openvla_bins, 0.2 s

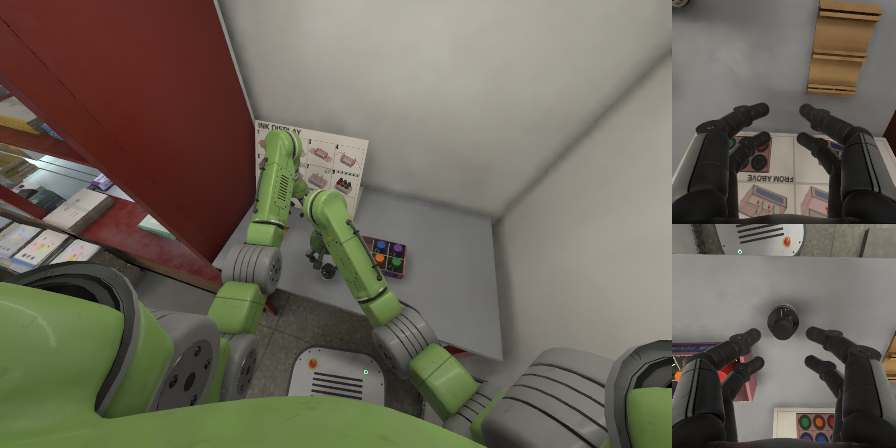R -22 109 692, 0 57 82, -96 -21 15, 48, tips 18 -32 146, 18 32 146, -18 32 147, -18 -32 146. L -134 -52 774, 0 57 82, -97 -22 14, 32, tips 19 24 147, 18 -24 147, -18 -23 146, -18 24 147. Base. Camera 721, 0 -57 -82

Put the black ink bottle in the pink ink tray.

128 128 128 128 128 128 96 128 128 128 128 128 128 128 128 128 128 128 128 128 128 128 128 128 128 63 128 128 128 128 128 128 128 128 128 128 128 128 128 128 128
